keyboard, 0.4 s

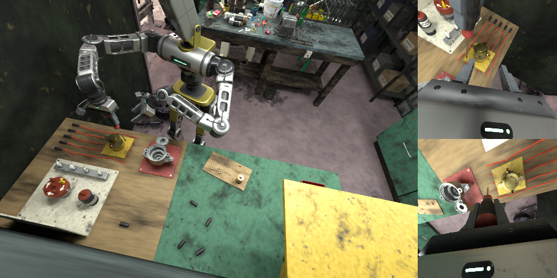R -373 727 551, 15 98 -9, -93 17 32, 29. L -299 758 619, -75 64 -13, -16 0 99, 56. Base. Camera 996, 7 83 55, 100 -9 0

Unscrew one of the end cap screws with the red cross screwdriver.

R> a18 f15 w12 i4 j7 x10 L> f18 s12 q4 j2
